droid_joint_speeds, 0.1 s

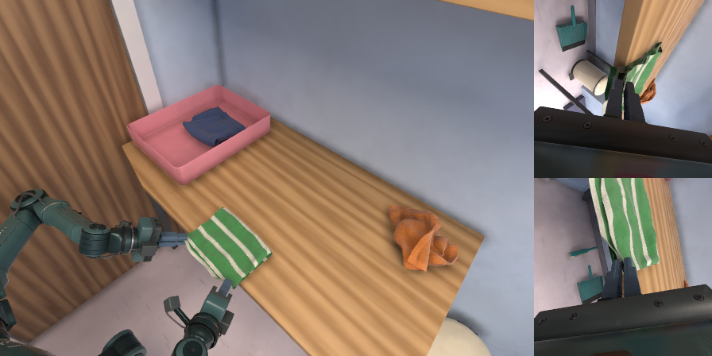R joints 94 51 -94 134 -147 55 -2, 477 -72 780, 76 45 -47, 52 0 85, 5. L joints 71 55 -67 136 -143 69 162, 477 117 782, 80 -34 -50, 53 0 85, 5. Torso joints 102. Base. Camera 330 -340 1475, 50 47 -72, 70 -72 2

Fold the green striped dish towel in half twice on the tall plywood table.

[0.00, -0.02, 0.00, -0.01, 0.00, 0.01, 0.01, 1.00, -0.01, 0.00, -0.01, 0.00, -0.02, -0.01, 0.00, 1.00, 0.000, 0.000, 0.000, 0.00]
